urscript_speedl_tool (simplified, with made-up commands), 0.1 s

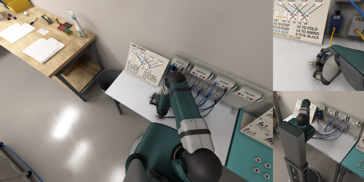R 144 997 419, -49 80 34, 57 0 82, 1, tips 15 35 106, 24 57 107, 6 44 64. Base. Camera 1846, 0 90 44, 100 0 0

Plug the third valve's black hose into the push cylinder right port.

speedl(in_tool([0.053, -0.025, -0.131, -0.04, -0.03, 0.07]), a=5)
rq_move(255)
set_thumb([0.002, -0.019, 0.002])
set_index([0.002, 0.016, 0.009])
set_middle([0.000, 0.000, 0.000])
set_base([0.000, 0.000, 0.00])
